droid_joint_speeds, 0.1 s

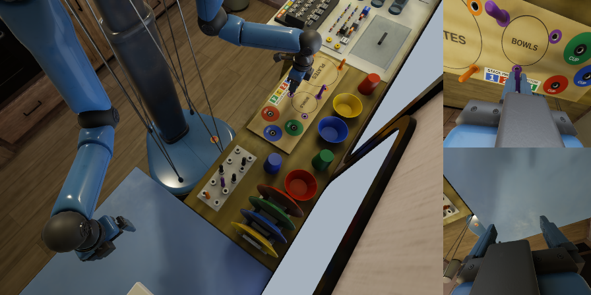R joints 34 7 107 0 -113 -34, 399 -431 943, 0 0 -100, 0 -100 0, 94. L joints 31 -8 102 0 -94 -13, 343 373 831, 0 0 -100, 30 -95 0, 12. Torso joints 766. Base. Camera 644 -232 1671, -32 24 -91, 66 75 -3

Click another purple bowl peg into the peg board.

[0.00, 0.00, 0.00, 0.00, 0.00, 0.00, 0.00, 0.01, -0.01, -0.12, 0.00, 0.13, -0.01, 1.00, 0.000, 0.000, 0.000, 0.00]
